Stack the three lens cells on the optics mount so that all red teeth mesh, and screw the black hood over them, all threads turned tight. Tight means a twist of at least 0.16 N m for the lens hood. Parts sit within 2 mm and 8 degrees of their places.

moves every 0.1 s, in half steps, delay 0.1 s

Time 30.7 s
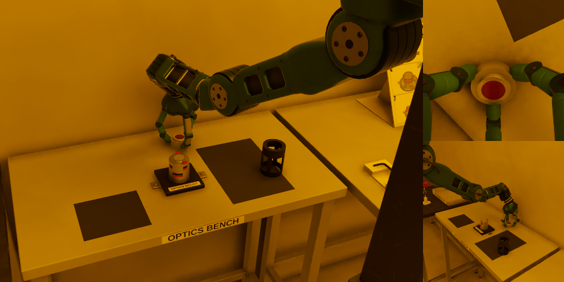C533 R485688537500600500445500417044t500471653i525515652m473516653e517616473

R500490500e498486501
R500474500e498470501
R498456501e498456501
R500446500e500456500
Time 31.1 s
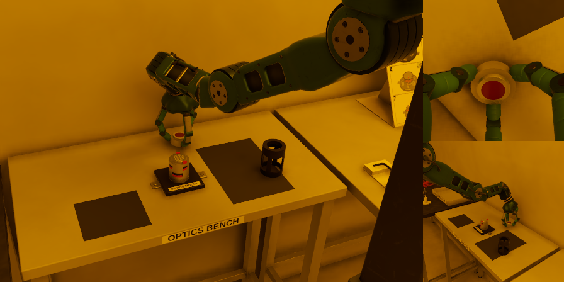C533 R485685537500600500445500417044t500471653i525515652m473516652e516614473

R500442500e501458497
R502450499e501460497
R502458499e500456500
R500470500e497450504
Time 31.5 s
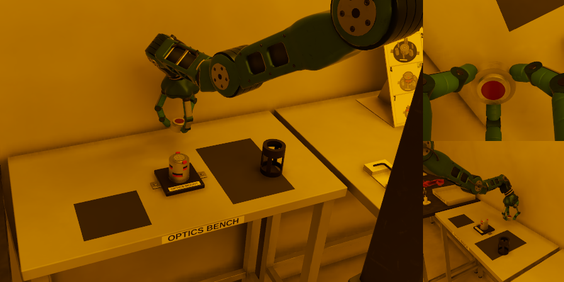C533 R485674537500600500445500417044t500471653i525515652m473516652e517605472

R500486500
hold
hold
hold
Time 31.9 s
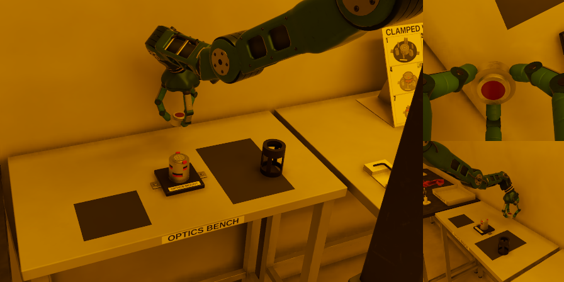C533 R485670537500600500445500417044t500471653i525515652m473516652e517598473

hold
R500488496499510498500
R501476488500526500500
R500464478503550501500
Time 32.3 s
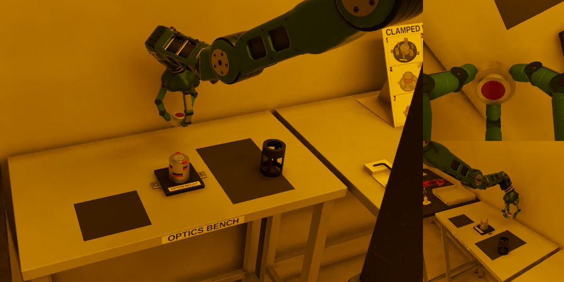C533 R485670537500600500443500418044t500471653i525515652m473516652e516598473

R501458468505572504500
R501460463513584516500
R503470458523586527500
R506486459526580538500m521486490
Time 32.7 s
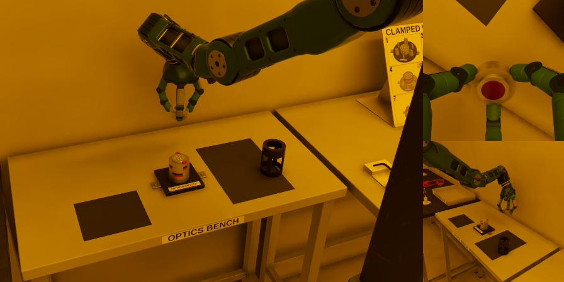C533 R485662532496600506412499453044t500471653i525515652m473516652e516600470

R506496463530572545500m521486490
R506502463530570554500m521486490
R504502460527570565500m521486490
R506502459517572572500m521486490
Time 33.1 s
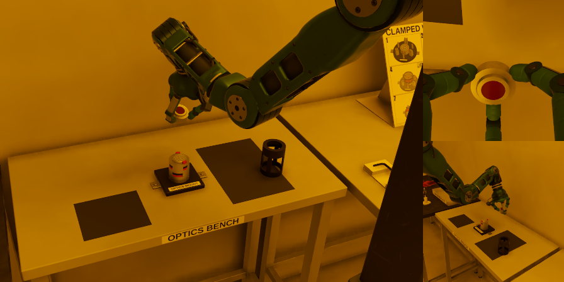C533 R485660524475590535404472502044t500471653i525515652m473516652e526617457

R505502461502570573500m521486490
R503500462487566570500m521486490
R503500462474562563500m521486490
R501500463464562557500m521486490
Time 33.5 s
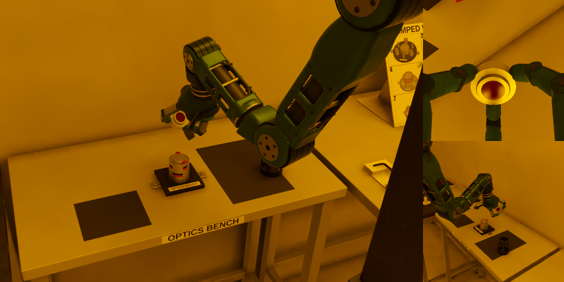C533 R486660516456571556442431543044t500471653i525515652m473516652e540628444

R500500464454560551500i481489491m521486490
R500498464446562544500m521486490
R500498464439564534500m521486490
R500498464433568523500m521486490
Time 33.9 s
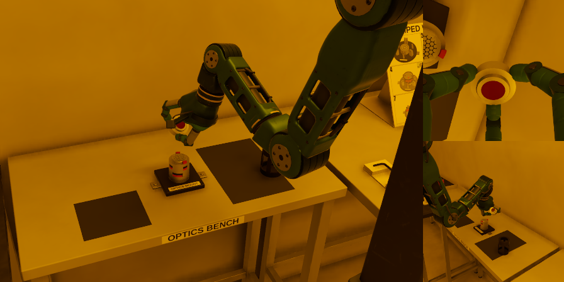C533 R486660508456572554496439579044t500471653i525515652m473516652e546630440

R499498467429572510500m521486490
R499498467428576499500m521485490
R497498468429580489500m521485490
R497498472437570478500m521485490
